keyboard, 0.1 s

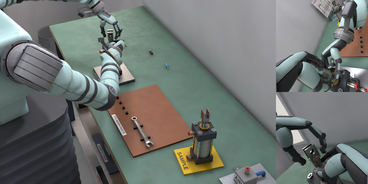R -141 882 1458, -53 31 79, 83 0 55, 6, tips 13 27 104, 13 53 105, 5 38 53. L -142 846 1459, -1 100 0, -96 0 28, 40, tips 13 -13 104, 18 -66 105, 3 -66 105. Base. Camera 1066, -2 62 78, 100 3 0

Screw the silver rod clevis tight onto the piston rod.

R> x6 L> q11
